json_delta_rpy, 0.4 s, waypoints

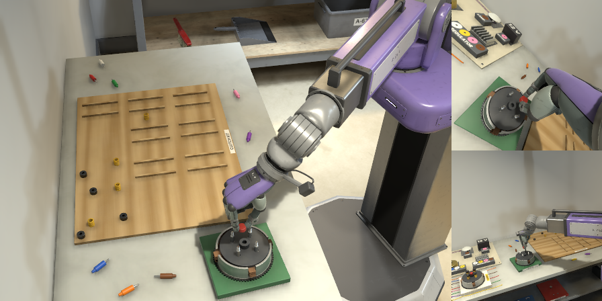R 643 267 980, 0 -1 -100, 99 -15 0, 0, tips 15 38 121, 16 63 122, 7 33 70, -8 29 65, -17 31 57. Base. Camera 997 916 1847, -32 -67 -67, -90 43 0

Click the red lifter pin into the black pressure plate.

{"arm": {"position": {"x": -2.9, "y": 5.7, "z": -23.0}, "rotation": {"roll": 0.3, "pitch": 0.2, "yaw": 0.1}, "thumb": {"thumb_x": 5.0, "thumb_y": 32.1, "thumb_z": -18.1}, "index": {"index_x": 6.9, "index_y": -35.4, "index_z": -16.0}, "middle": {"middle_x": 0.0, "middle_y": -0.5, "middle_z": 0.6}, "ring": {"ring_x": -0.5, "ring_y": 0.3, "ring_z": -1.3}, "little": {"little_x": 0.7, "little_y": 0.1, "little_z": 0.7}}, "base": {"forward": 0.0, "left": -0.1, "turn_left": 0.0}}
